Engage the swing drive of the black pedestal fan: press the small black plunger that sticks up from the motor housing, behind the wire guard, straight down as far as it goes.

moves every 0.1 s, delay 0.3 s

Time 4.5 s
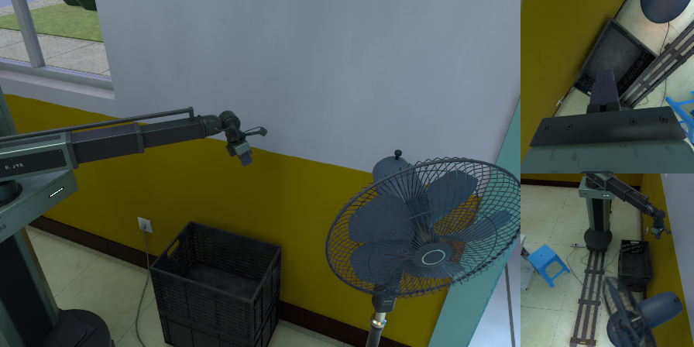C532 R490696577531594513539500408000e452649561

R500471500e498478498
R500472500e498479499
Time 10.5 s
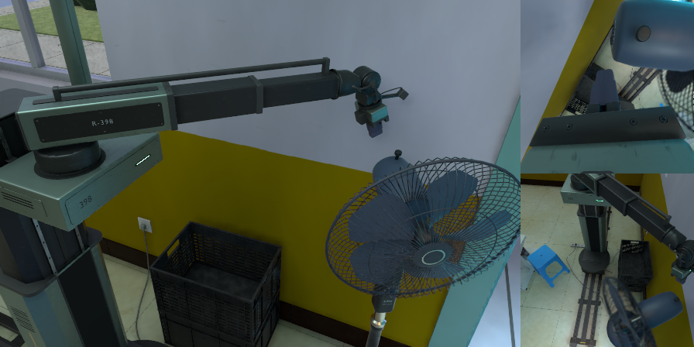C532 R597642530533594512533500405000e559596515

R519499491
R512500493500501499500
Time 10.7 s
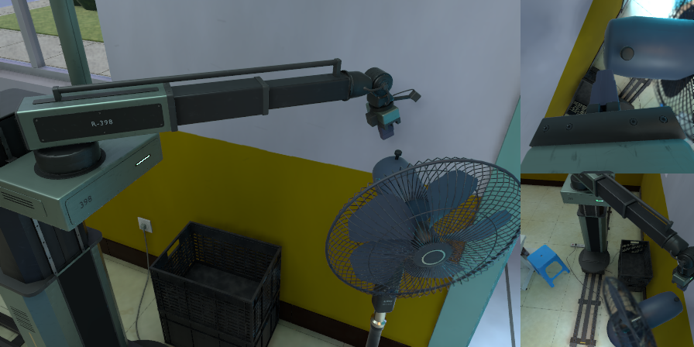C532 R605641526534593511531500405000e566596513

R506500496
hold
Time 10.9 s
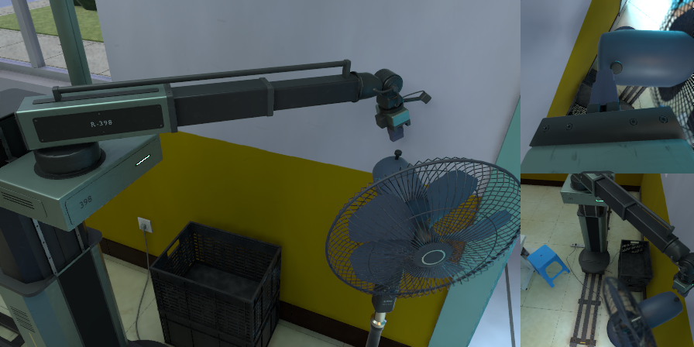C532 R610641524535593510529500404000e570596511

hold
hold
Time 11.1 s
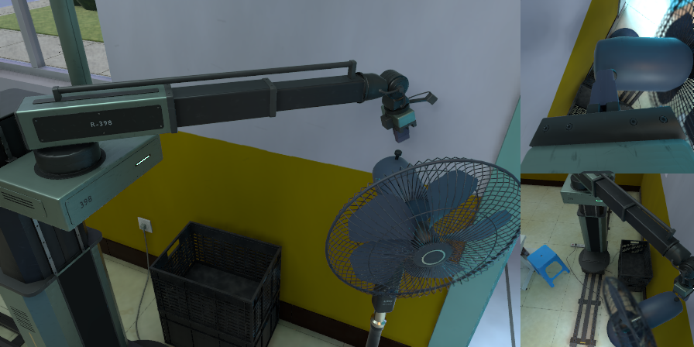C532 R612641522535593510528500404000e571596510

hold
hold
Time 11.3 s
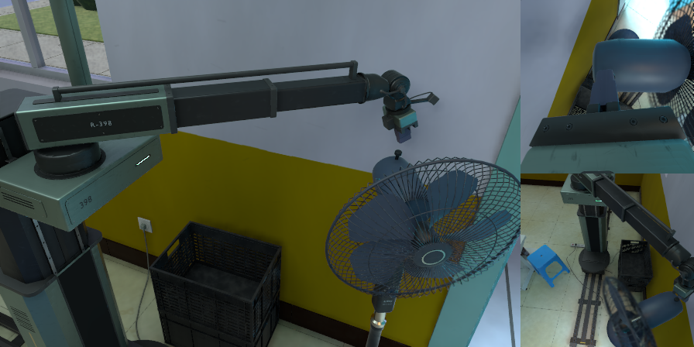C532 R612641522535593510528500404000e571596510

R500505500e500505500
R500513500e500513500
R500520500e501519500
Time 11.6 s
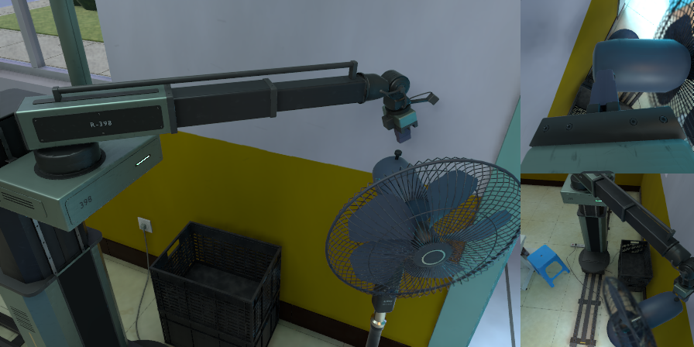C532 R612641522535593510528500404000e571596510

R500522500e501521500
R500520500e501520500
